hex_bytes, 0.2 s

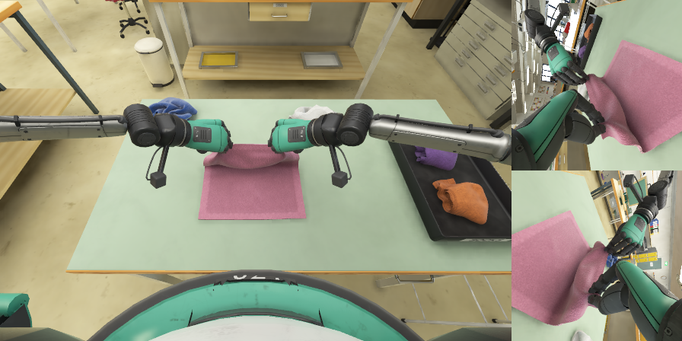R 70 457 366, -5 87 50, -100 -4 -2, 0, tips 16 35 125, 22 49 125, 5 50 126, -13 46 122, -28 49 109. L -98 457 366, 4 87 50, -100 4 1, 0, tips 16 -35 125, 21 -50 126, 8 -48 125, -13 -47 121, -28 -49 109. Base. Head 0 54. Camera 1372, 0 84 54, 100 0 0

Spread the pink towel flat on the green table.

8A97F38337FC6E37F8FFF8008008008008008008008008008008008008008008008A87EE82A8126EC820FFF800800800800800800800800800800800800800800800800800800800800
